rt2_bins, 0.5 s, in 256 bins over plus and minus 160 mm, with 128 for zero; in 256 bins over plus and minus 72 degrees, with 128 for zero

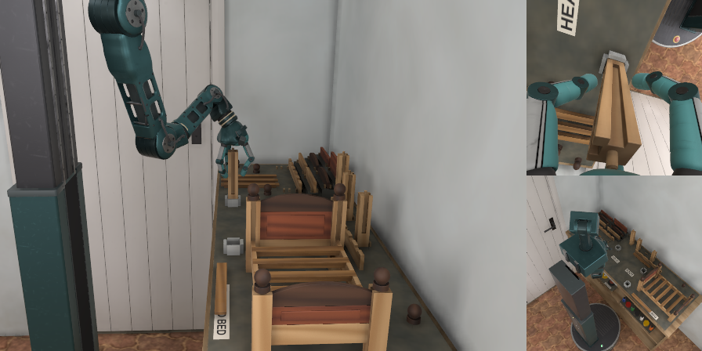R 355 274 126, 0 0 -100, -97 25 0, 49, tips 0 -32 152, 29 17 153, -28 16 153. Base. Camera 298 -1215 580, 10 95 -30, 100 -10 2

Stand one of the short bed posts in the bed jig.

0 128 128 155 128 128 128 166 128 128 128 128 128 128 128 128 128 128 128 128
